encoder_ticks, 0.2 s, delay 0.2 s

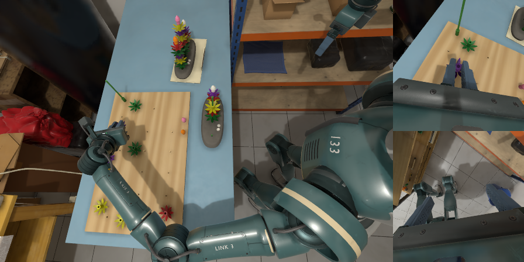R joints -8 121 35 125 -51 91 -133, 307 -282 200, 0 0 -100, 0 -100 0, 110. L joints 74 61 -62 65 -75 58 -38, 641 423 103, 64 -41 -64, -54 -84 0, 13. Torso joints 231. Base. Camera 234 335 681, 30 -17 -94, -68 -73 -9
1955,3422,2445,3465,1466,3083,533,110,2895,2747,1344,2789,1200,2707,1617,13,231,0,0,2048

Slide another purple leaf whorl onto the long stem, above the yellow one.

1956,3422,2445,3465,1467,3083,533,110,2905,2809,1361,2957,1275,2783,1592,0,230,0,0,2048
